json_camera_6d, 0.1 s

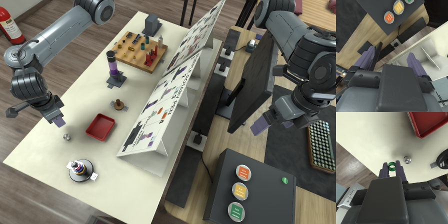R -412 33 707, -12 50 86, 68 67 -30, 22. L 286 37 516, -11 50 86, -95 19 -23, 94. Base. Camera 1610, 11 -50 -86
{"right": {"position": [-0.412, 0.033, 0.707], "rotation": [0.719, -0.551, 0.423, 0.685, 0.665, -0.297], "gripper": 0.022}, "left": {"position": [0.286, 0.037, 0.516], "rotation": [0.279, 0.844, -0.458, -0.954, 0.188, -0.234], "gripper": 0.094}, "base": [0.000, 0.000, 0.000]}

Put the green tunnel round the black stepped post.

{"right": {"position": [-0.386, 0.051, 0.666], "rotation": [0.720, -0.553, 0.420, 0.684, 0.666, -0.296], "gripper": 0.001}, "left": {"position": [0.286, 0.038, 0.516], "rotation": [0.279, 0.844, -0.458, -0.954, 0.188, -0.235], "gripper": 0.094}, "base": [0.000, 0.000, 0.000]}
